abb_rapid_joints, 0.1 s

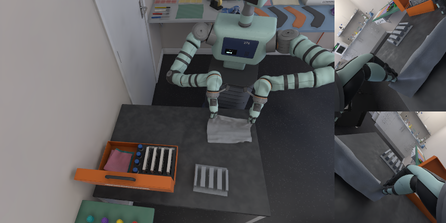R joints 55 32 -42 116 69 -118 94, 492 -56 129, 3 0 -100, 98 21 3, 0, tips 13 33 106, 18 43 106, 3 42 106. L joints 95 62 -94 128 70 -84 123, 467 135 125, 2 0 -100, -100 0 -2, 0, tips 11 -35 106, 19 -42 105, 2 -41 107. Torso joints 244. Base. Camera 1118 -35 1010, -54 -25 -80, -32 94 -8
T_ROB_R: MoveAbsJ [55.4,31.9,-41.9,116.0,69.1,-118.1,93.9], vmax, fine, tool0;
T_ROB_R: g_MoveTo 0.0;
T_ROB_R: Set_thumb [13.2,32.8,106.1];
T_ROB_R: Set_index [18.4,43.5,105.9];
T_ROB_R: Set_middle [2.8,42.4,106.3];
T_ROB_L: MoveAbsJ [94.8,62.1,-93.9,127.8,70.5,-84.0,123.4], vmax, fine, tool0;
T_ROB_L: g_MoveTo 0.0;
T_ROB_L: Set_thumb [11.3,-35.3,105.5];
T_ROB_L: Set_index [19.0,-41.6,105.4];
T_ROB_L: Set_middle [2.3,-40.6,106.7];
Set_torso [244.2];
Set_base [0.0,0.0,0.0];

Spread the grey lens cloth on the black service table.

T_ROB_R: MoveAbsJ [56.4,31.7,-41.5,115.4,70.3,-118.4,93.5], vmax, fine, tool0;
T_ROB_R: Set_thumb [15.6,58.8,95.0];
T_ROB_R: Set_index [16.2,27.7,99.3];
T_ROB_R: Set_middle [4.0,33.9,101.8];
T_ROB_L: MoveAbsJ [95.6,62.7,-93.5,127.7,71.9,-84.2,123.1], vmax, fine, tool0;
T_ROB_L: Set_thumb [15.6,-62.0,94.7];
T_ROB_L: Set_index [15.6,-26.1,98.6];
T_ROB_L: Set_middle [4.4,-30.3,101.0];
